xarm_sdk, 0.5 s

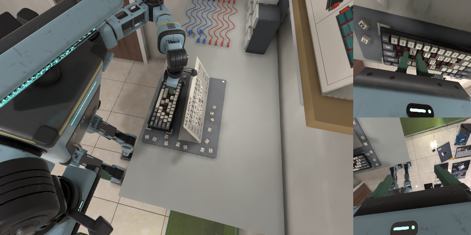R 344 -262 335, 0 0 -100, 0 -100 0, 110. L 370 290 49, -13 0 -99, 1 -100 0, 21. Base. Camera 530 -233 770, -12 46 -88, 97 24 -1
right.set_servo_cartesian([343.7, -261.7, 334.8, 180.0, -0.1, 0.0])
right.set_gripper_position(850)
left.set_servo_cartesian([370.0, 290.4, 48.6, -179.8, 7.3, 0.7])
left.set_gripper_position(159)
base.move(0.0, 0.0, 0.0)

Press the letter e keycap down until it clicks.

left.set_servo_cartesian([370.0, 290.4, 56.0, -179.9, 7.3, 0.7])
